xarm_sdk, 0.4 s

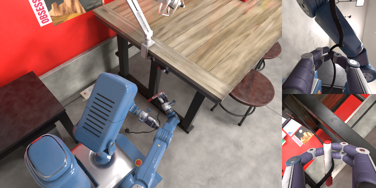R 694 161 341, 27 91 32, 71 3 -70, 11, tips 0 -17 131, 12 11 130, -12 10 130. L 481 -15 323, 19 -97 -12, -2 -13 99, 0, tips 0 9 146, 12 -6 147, -12 -3 147. Camera -26 -311 1491, 43 40 -81, 71 -70 3
right.set_servo_cartesian([693.8, 161.5, 341.3, -65.7, -39.7, -32.9])
right.set_gripper_position(74)
right.move_thumb(0.0, -17.5, 130.7)
right.move_index(11.5, 11.0, 130.2)
right.move_middle(-11.5, 10.1, 129.6)
left.set_servo_cartesian([480.7, -15.2, 322.5, 97.1, -2.4, 10.9])
left.set_gripper_position(0)
left.move_thumb(0.0, 8.6, 145.7)
left.move_index(11.5, -5.7, 147.3)
left.move_middle(-11.5, -2.8, 146.9)

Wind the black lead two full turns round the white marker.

right.set_servo_cartesian([706.7, 160.4, 343.6, -71.4, -45.6, -29.8])
right.set_gripper_position(0)
right.move_thumb(0.0, 6.8, 113.5)
right.move_index(11.5, -7.1, 119.1)
right.move_middle(-11.5, -6.7, 119.7)
left.set_servo_cartesian([491.2, 20.5, 407.3, 101.0, 4.7, 5.7])
left.set_gripper_position(4)
left.move_thumb(0.0, -30.6, 115.8)
left.move_index(11.5, 26.5, 125.9)
left.move_middle(-11.5, 28.4, 125.3)
